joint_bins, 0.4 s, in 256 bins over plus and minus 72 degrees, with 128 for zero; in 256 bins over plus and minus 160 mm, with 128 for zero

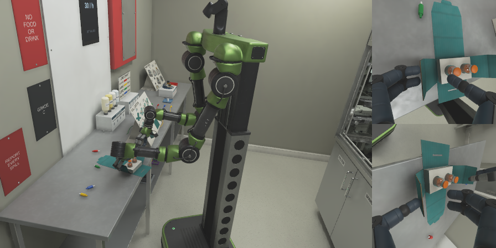R joints 5 -21 123 -2 -96 -60, 399 -179 935, 45 49 -75, 38 65 66, 45, tips 0 -32 129, 12 31 130, -12 30 130. L joints -13 13 81 59 -103 61, 507 -35 929, 10 -45 -89, -70 -66 25, 45, tips 0 32 129, 12 -31 131, -12 -31 131. Torso joints 735. Base. Camera 578 1271 1780, -28 -87 -41, -96 28 7

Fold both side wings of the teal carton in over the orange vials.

128 128 129 130 129 130 91 128 128 128 128 128 128 128 128 128 127 126 131 129 129 126 91 128 128 128 128 128 128 128 128 128 128 128 128 128
